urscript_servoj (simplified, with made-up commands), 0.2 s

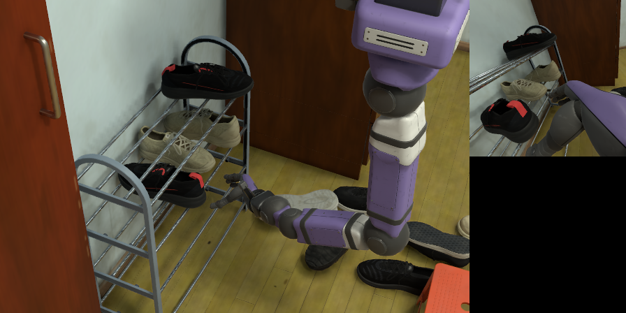R joints 10 -13 85 22 -9 77, 430 -165 458, 84 10 -53, 12 -99 0, 93, tips 15 -10 122, 21 103 119, 4 105 123, -13 105 119, -29 102 98. Torso joints 17. Base. Camera -167 1093 1819, 30 -68 -66, -91 -42 2
servoj([0.1795, -0.2295, 1.4874, 0.3890, -0.1501, 1.3438])
rq_move(0)
set_thumb([0.015, -0.010, 0.122])
set_index([0.021, 0.103, 0.119])
set_middle([0.004, 0.105, 0.123])
set_ring([-0.013, 0.105, 0.119])
set_little([-0.029, 0.102, 0.098])
set_torso([0.017])
set_base([0.000, 0.000, 0.0000])

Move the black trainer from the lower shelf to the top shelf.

servoj([0.1420, -0.1184, 1.3649, 0.4225, -0.1455, 1.3589])
set_ring([-0.013, 0.106, 0.120])
set_little([-0.029, 0.102, 0.099])
